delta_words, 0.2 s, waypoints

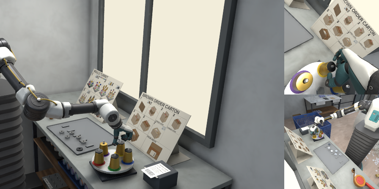R -57 720 1372, 0 100 -1, 64 0 76, 29, tips 15 17 107, 16 77 108, 6 44 72, -10 40 62, -21 39 57. Base. Camera 827, 2 31 95, 100 -7 0

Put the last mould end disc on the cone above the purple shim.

R left 4 up 30 away 1 tipaway 0 close 1t499499500i500501500m500499501r500500503l500500502 B500500500
